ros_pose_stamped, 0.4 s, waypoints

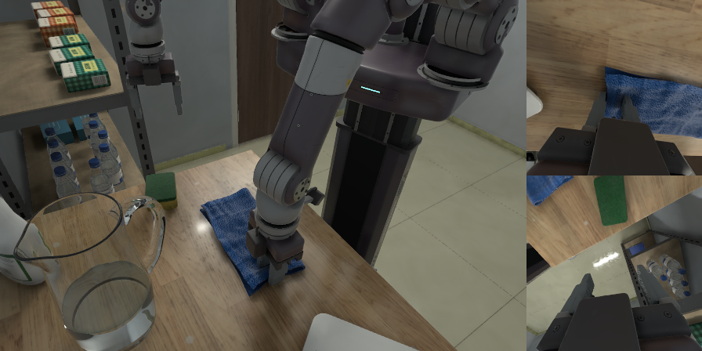R 410 -310 153, 0 0 -100, 83 -56 0, 80. L 488 103 17, -3 -6 -100, -31 -95 7, 30. Camera 795 336 532, -60 -51 -62, -66 75 3
right_pose: {position: {x: 0.4100, y: -0.3104, z: 0.1529}, orientation: {x: -0.882, y: -0.471, z: 0.002, w: 0.001}}
right_gripper: {position: 0.0796}
left_pose: {position: {x: 0.4878, y: 0.1030, z: 0.0165}, orientation: {x: 0.987, y: -0.159, z: -0.009, w: 0.033}}
left_gripper: {position: 0.0304}

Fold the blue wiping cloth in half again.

right_pose: {position: {x: 0.4102, y: -0.3106, z: 0.1528}, orientation: {x: -0.882, y: -0.471, z: 0.002, w: 0.001}}
left_pose: {position: {x: 0.4847, y: 0.0959, z: 0.0137}, orientation: {x: 0.987, y: -0.155, z: -0.008, w: 0.031}}
left_gripper: {position: 0.0223}
